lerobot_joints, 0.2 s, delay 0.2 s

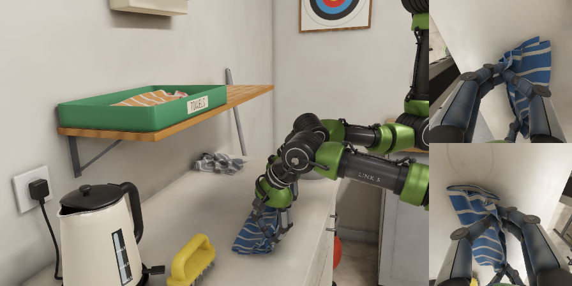R joints -40 -5 107 -22 -68 -145, 417 13 38, 1 0 -100, -99 -14 -1, 0, tips 0 -12 143, 12 0 145, -12 0 146. L joints -4 -22 122 7 -60 169, 390 188 41, 1 0 -100, 97 -24 1, 0, tips 0 12 143, 12 -1 145, -12 1 145. Torso joints 760. Base. Camera 164 905 482, 44 -86 -26, -89 -44 -5
{"right_j1.pos": -40.5, "right_j2.pos": -5.2, "right_j3.pos": 107.5, "right_j4.pos": -22.5, "right_j5.pos": -68.0, "right_j6.pos": -145.4, "right_grip.pos": 0, "right_thumb_x.pos": 0.0, "right_thumb_y.pos": -11.7, "right_thumb_z.pos": 143.0, "right_index_x.pos": 11.5, "right_index_y.pos": 0.1, "right_index_z.pos": 144.8, "right_middle_x.pos": -11.5, "right_middle_y.pos": 0.4, "right_middle_z.pos": 145.6, "left_j1.pos": -4.1, "left_j2.pos": -21.9, "left_j3.pos": 122.2, "left_j4.pos": 7.3, "left_j5.pos": -60.3, "left_j6.pos": 168.5, "left_grip.pos": 0, "left_thumb_x.pos": 0.0, "left_thumb_y.pos": 12.2, "left_thumb_z.pos": 143.0, "left_index_x.pos": 11.5, "left_index_y.pos": -1.4, "left_index_z.pos": 145.3, "left_middle_x.pos": -11.5, "left_middle_y.pos": 1.1, "left_middle_z.pos": 145.0, "t1.pos": 759.7, "forward.pos": 0.0, "left.pos": 0.0, "turn_left.pos": 0.0}

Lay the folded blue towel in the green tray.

{"right_j1.pos": -41.4, "right_j2.pos": -2.6, "right_j3.pos": 111.6, "right_j4.pos": -23.5, "right_j5.pos": -74.9, "right_j6.pos": -145.7, "right_grip.pos": 0, "right_thumb_x.pos": 0.0, "right_thumb_y.pos": 11.3, "right_thumb_z.pos": 129.7, "right_index_x.pos": 11.5, "right_index_y.pos": -18.3, "right_index_z.pos": 134.0, "right_middle_x.pos": -11.5, "right_middle_y.pos": -20.5, "right_middle_z.pos": 132.9, "left_j1.pos": -1.0, "left_j2.pos": -18.2, "left_j3.pos": 126.5, "left_j4.pos": 10.3, "left_j5.pos": -68.3, "left_j6.pos": 164.8, "left_grip.pos": 0, "left_thumb_x.pos": 0.0, "left_thumb_y.pos": -11.1, "left_thumb_z.pos": 130.2, "left_index_x.pos": 11.5, "left_index_y.pos": 17.6, "left_index_z.pos": 134.0, "left_middle_x.pos": -11.5, "left_middle_y.pos": 19.6, "left_middle_z.pos": 133.2, "t1.pos": 759.8, "forward.pos": 0.1, "left.pos": 0.0, "turn_left.pos": 0.0}
